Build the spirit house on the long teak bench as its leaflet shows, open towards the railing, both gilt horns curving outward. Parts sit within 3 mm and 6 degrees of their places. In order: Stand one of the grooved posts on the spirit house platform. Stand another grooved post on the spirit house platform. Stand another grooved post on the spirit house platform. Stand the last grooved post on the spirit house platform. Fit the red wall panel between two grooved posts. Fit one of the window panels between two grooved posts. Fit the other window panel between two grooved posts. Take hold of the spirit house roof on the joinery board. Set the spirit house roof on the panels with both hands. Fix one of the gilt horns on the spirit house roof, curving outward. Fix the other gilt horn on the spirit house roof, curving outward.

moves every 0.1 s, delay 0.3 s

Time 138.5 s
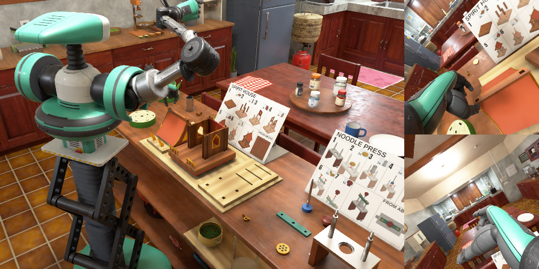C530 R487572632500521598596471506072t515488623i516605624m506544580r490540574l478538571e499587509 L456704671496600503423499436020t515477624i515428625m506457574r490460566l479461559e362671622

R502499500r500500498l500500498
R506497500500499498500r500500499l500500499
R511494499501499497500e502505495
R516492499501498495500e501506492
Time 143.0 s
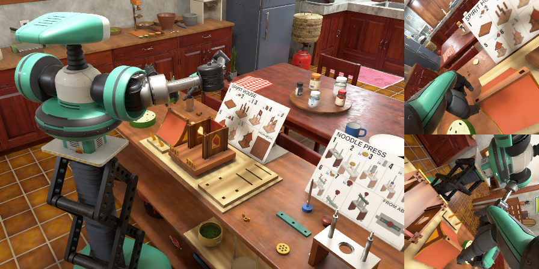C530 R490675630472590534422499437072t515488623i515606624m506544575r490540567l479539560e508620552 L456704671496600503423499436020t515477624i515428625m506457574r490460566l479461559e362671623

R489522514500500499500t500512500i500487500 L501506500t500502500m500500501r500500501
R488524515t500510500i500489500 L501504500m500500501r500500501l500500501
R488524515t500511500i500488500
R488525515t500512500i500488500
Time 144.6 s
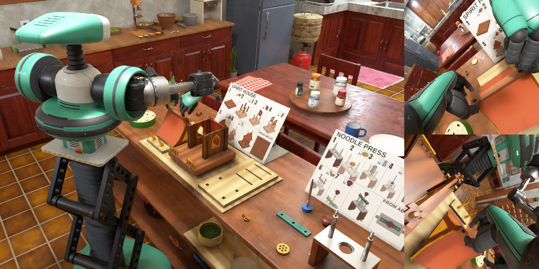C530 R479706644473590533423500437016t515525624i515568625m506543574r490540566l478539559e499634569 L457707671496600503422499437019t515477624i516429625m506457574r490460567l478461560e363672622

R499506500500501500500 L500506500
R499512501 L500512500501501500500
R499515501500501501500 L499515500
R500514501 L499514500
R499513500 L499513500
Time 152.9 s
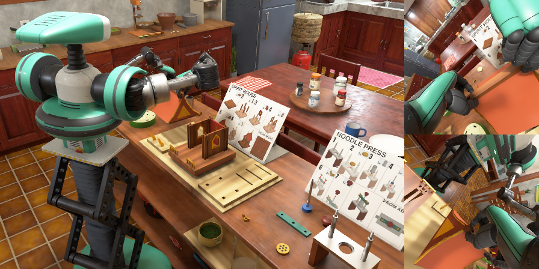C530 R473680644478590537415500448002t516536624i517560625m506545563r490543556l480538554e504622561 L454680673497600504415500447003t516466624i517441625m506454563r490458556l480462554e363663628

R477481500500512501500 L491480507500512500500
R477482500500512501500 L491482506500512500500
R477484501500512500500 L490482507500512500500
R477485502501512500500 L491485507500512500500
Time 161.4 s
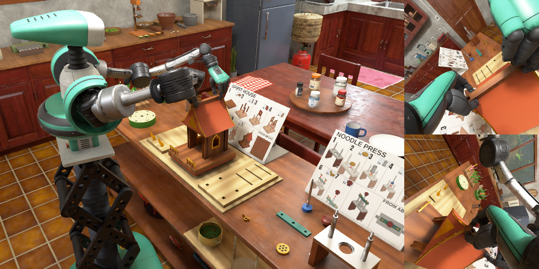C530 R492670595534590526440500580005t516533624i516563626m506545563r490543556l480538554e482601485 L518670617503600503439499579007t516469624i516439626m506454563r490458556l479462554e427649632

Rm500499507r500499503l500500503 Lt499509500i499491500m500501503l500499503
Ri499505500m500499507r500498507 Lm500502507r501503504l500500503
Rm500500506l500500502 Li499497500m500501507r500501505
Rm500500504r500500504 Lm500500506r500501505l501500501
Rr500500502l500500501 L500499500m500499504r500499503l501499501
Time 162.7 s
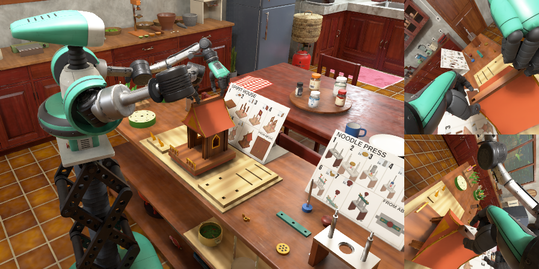C530 R492660594534590526440500580020t515522624i515571626m507543574r490540566l479539559e480598482 L517660617503600503439499579021t515478624i516428626m506457574r490460566l479461559e427645634

R519493455502509496500 L458507525502481499500
R520494454502509495500 L458509526501480499500
R520494454502509495500e481523459 L459510526501480500500
R520494455502509495500e482532462 L459509527502480500500
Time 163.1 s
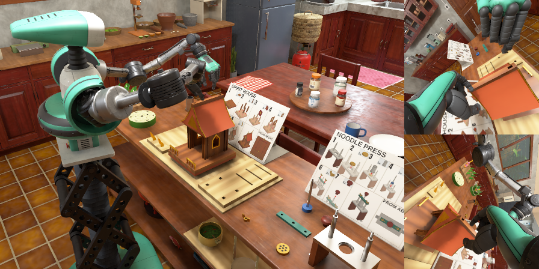C530 R499654580542587525447500585020t515522624i515571626m507543574r490540566l478539560e474600466 L503659626504600507423498563021t515478624i516428626m506457574r490460566l479461559e412655647

R521494455501509496500e481534465 L459509527502480500500
R521494455501509496500e478529469 L459509527502480500500
R519495458501508496500 L459510527502481500500
R516496464501507496500 L459509527502481500500
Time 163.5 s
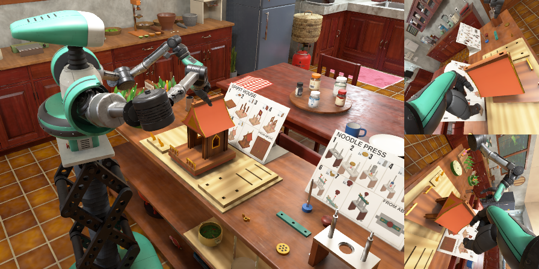C530 R506652564550584524457500590020t515522624i515571626m507543574r490540566l478539560e468608453 L489662635503599510409499542021t515478624i516428626m506457574r490460566l479461559e399661654

R513496472501506497500 L459509527502480500500
R509497480500504497500 L459509526501480500500
R505498488500503498500 L462508525501482500500
L467507522502484500500
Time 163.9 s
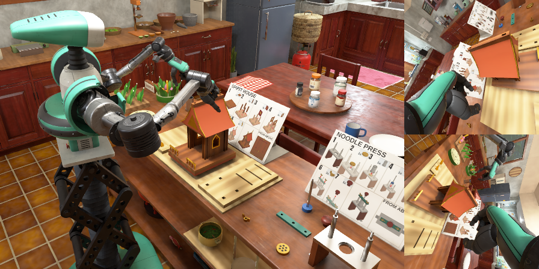C530 R515649545557580519468500595020t515522624i515571626m507543574r490540566l478539560e457621440 L470666647501599514401499513021t515478624i516428626m506457574r490460566l479461559e376665660

R501500499 L475506518502487501500
L482504513501491501500
L490502507501495501500
L496501503
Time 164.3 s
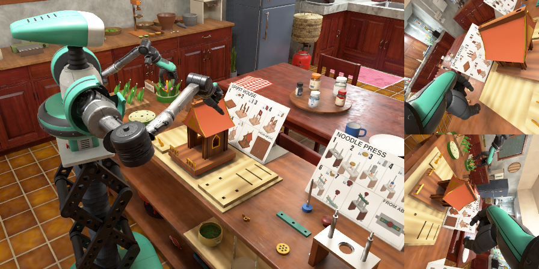C530 R516649541559578518472500596020t515522624i515571626m507543574r490540566l478539560e456623439 L455669656498599516401500488021t515478624i516428626m506457574r490460566l479461559e360664662

L499500501
hold
hold
hold
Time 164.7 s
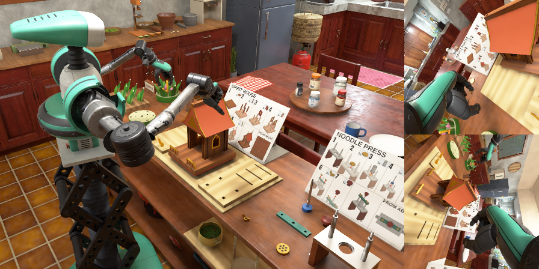C530 R517649541559579518472500596020t515522624i515571626m507543574r490540566l478539560e456623439 L451670659497599516402500482021t515478624i516428626m506457574r490460566l479461559e357664662

hold
R501500500 L501501500
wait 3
L500500501
hold
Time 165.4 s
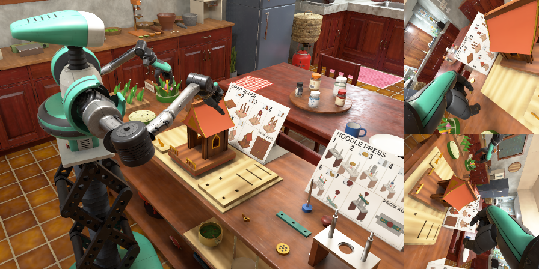C530 R517649541559579518472500596020t515522624i515571626m507543574r490540566l478539560e456623439 L452671659496599517402499482021t515478624i516428626m506457574r490460566l479461559e357664662

L500500501 B500499500
L500500501 B500498500
L499500502 B500497501
L499499502 B500496501
L499499503 B501496501
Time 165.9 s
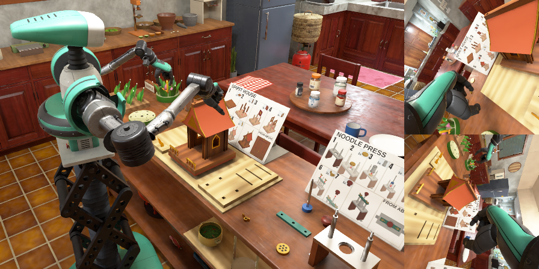C530 R517649541559579517472500596020t515522624i515571626m507543574r490540566l478539560e456623439 L452671659496599516402499482021t515478624i516428626m506457574r490460566l479461559e357664661

L499499503 B501495501
L499500504 B500495502
L499500504499501500500 B500494503
L498500504 B501493503
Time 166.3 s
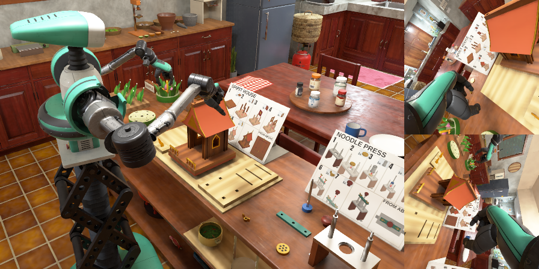C530 R518649539559579518471500596020t515522624i515571626m507543574r490540566l478539560e457623437 L452670659496599517402499482021t515478624i516428626m506457574r490460566l479461559e357663660

L498500505 B501492502
L499500505 B500492502
L498499506 B500492503
L497500507500501500500 B501491504
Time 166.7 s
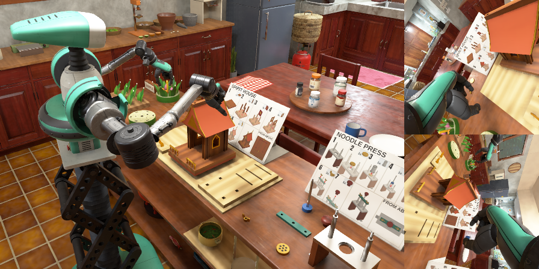C530 R519649538559579518471500596020t515522624i515571626m507543574r490540566l478539560e460623435 L452671659497599516402499482021t515478624i516428626m506457574r490460566l479461559e357663657

L497500507 B501490504
L498500507 B501489504
L498499507501501500500 B501489504
L498499507 B501489504
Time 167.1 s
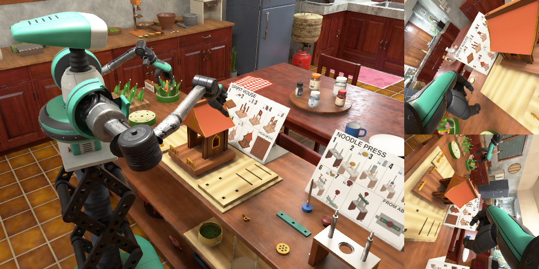C530 R521649536559579519470500595020t515522624i515571626m507543574r490540566l478539560e462623433 L451671660496599516402499482021t515478624i516428626m506457574r490460566l479461559e356663654

L497500509500501500500 B501488504
L496500510 B501487504
L497499509500501500500 B501487504
L498500509 B501486505
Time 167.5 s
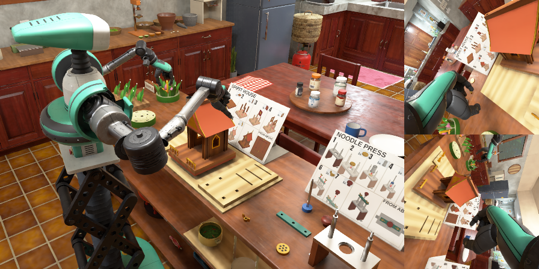C530 R524649534559579519469500595020t515522624i515571626m507543574r490540566l478539560e465623431 L452671659496599516402499482021t515478624i516428626m506457574r490460566l479461559e356662650

L497500510500501500500 B501486505
L496500510500501500500 B501485505
L496499510 B501485505
L496499511500501500500 B501484506
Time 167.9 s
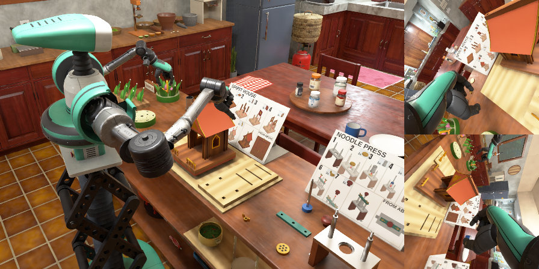C530 R527649531558579520467500595020t515522624i515571626m507543574r490540566l478539560e471623426 L452671660497599516402499482021t515478624i516428626m506457574r490460566l479461559e356662644

L497500511 B501484506
L497500511500501500500 B501484506
L497499511500501500500 B501484505
L496499512500501500500 B501483506
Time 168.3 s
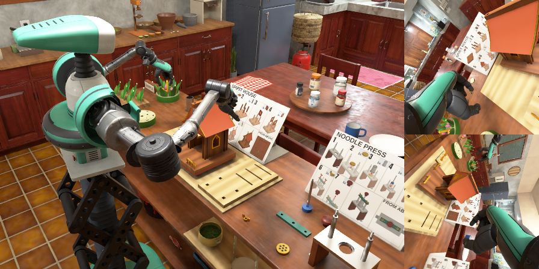C530 R530649527558579521466500594020t515522624i515571626m507543574r490540566l478539560e476623422 L452671659496599516402499482021t515478624i516428626m506457574r490460566l479461559e356662638

L495500512500501500500 B502483506
L496500512500502500500 B502483506
L497500512 B501482506
L496500513 B501482506
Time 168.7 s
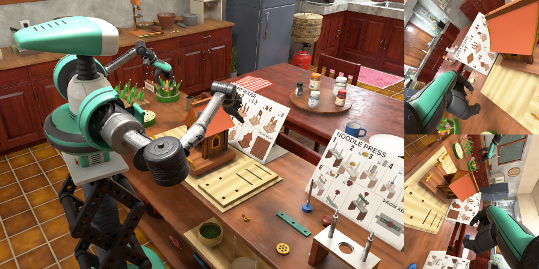C530 R534649524558579522464500593020t515522624i515571626m507543574r490540566l478539560e480623419 L451671659496599516402499481021t515478624i516428626m506457574r490460566l479461559e357661633

L495499512501501500500 B502482506
L495499512 B502482506
L496500514500502500500 B501481507
L497500513 B501482507
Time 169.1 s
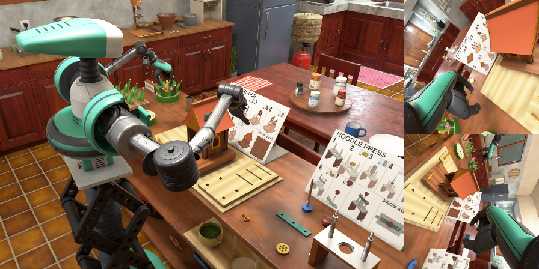C530 R538649521557579523463500593020t515522624i515571626m507543574r490540566l478539560e486623414 L452671659497599516402499482021t515478624i516428626m506457574r490460566l479461559e359661626

L496500513500501500500 B501481507
L495500513500501500500 B502481506
L495500514 B502481506
L496499513500501500500 B501482507
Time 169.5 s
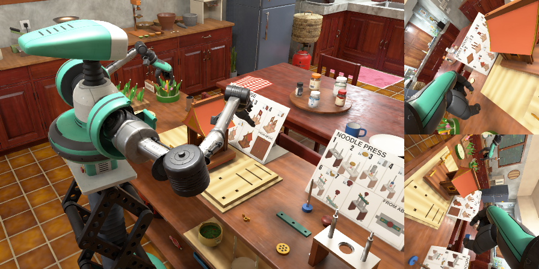C530 R542649517557579524461500592020t515522624i515571626m507543574r490540566l478539560e492623410 L452671659497599516402500482021t515478624i516428626m506457574r490460566l479461559e361660620

L496500513500502500500 B501481507
L495499513 B501481507
L496499513501501500500 B502481506
L497500513501501500500 B501482506
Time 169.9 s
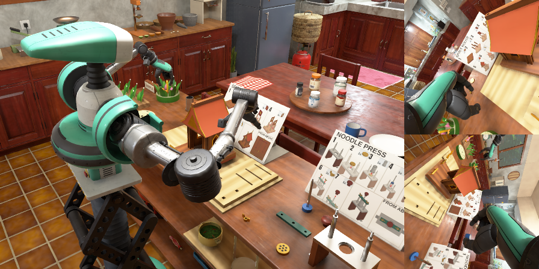C530 R547649514556579525459500591020t515522624i515571626m507543574r490540566l478539560e499623405 L452671659496599515402499482021t515478624i516428626m506457574r490460566l479461559e364659613

L496500513500501500500 B502482506
L496500513500501500500 B501482507
L495499513500501500500 B502481507
L496499512500502500500 B501482506
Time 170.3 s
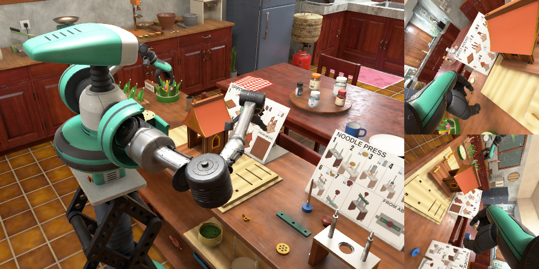C530 R552649509556579526458500591020t515522624i515571626m507543574r490540566l478539560e507623399 L452671659497599516402500482021t515478624i516428626m506457574r490460566l479461559e368658605

L496499512 B502482506
L496500512 B501483506
L495500513501501500500 B501483506
L496500512 B501483506
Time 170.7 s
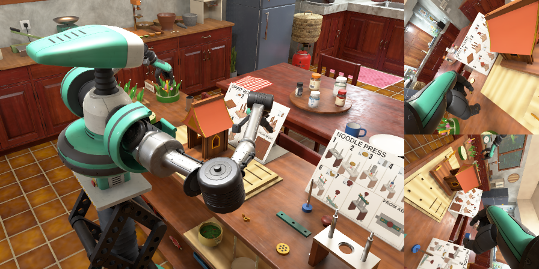C530 R556649506556579527456500590020t515522624i515571626m507543574r490540566l478539560e512623396 L452671659497599516402499482021t515478624i516428626m506457574r490460566l479461559e371657601

L496500512500501500500 B502483506
L497499511500501500500 B501484506
L497499511500501500500 B501484506
L496500511500501500500 B501484506
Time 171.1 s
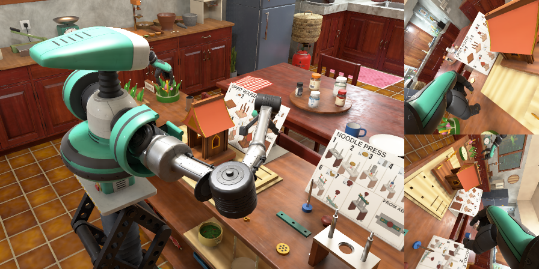C530 R560649503555579528454500589020t515522624i515571626m507543574r490540566l478539560e520623392 L452671659496599516402499482021t515478624i516428626m506457574r490460566l479461559e376655595

L496500510500501500500 B501485505
L497499510500501500500 B501485505
L496500510 B501485505
L496500510500501500500 B501486505
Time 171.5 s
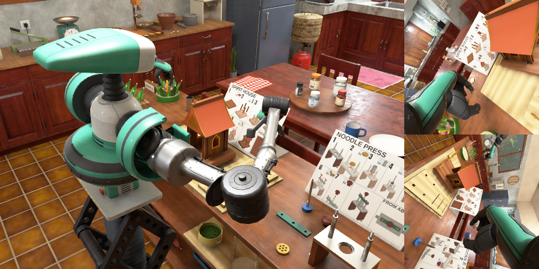C530 R565649500555579529453500588020t515522624i515571626m507543574r490540566l478539560e525623388 L452671659496599516402499482021t515478624i516428626m506457574r490460566l479461559e381654590

L497500509 B501487504
L497500509501501500500 B501487504
L497500509 B501488504
L497499509500501500500 B501489505
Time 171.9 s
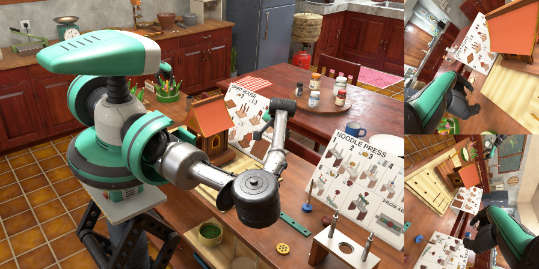C530 R568649498554579530452500588020t515522624i515571626m507543574r490540566l478539560e530623385 L452671659497599516402499482021t515478624i516428626m506457574r490460566l479461559e385653586

L497499508500501500500 B501489504
L498500508 B501489504
L498500507 B501490503
L498499506500501500500 B501490503
